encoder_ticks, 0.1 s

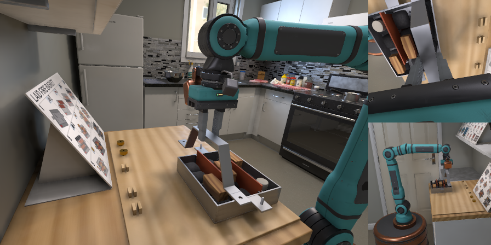R joints 0 -10 102 0 88 77, 552 -2 175, 0 0 -100, 98 22 0, 28. Camera 716 420 355, -22 -92 -32, -98 20 7
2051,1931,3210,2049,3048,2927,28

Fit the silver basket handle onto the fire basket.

2070,1868,3270,2048,3054,2908,0
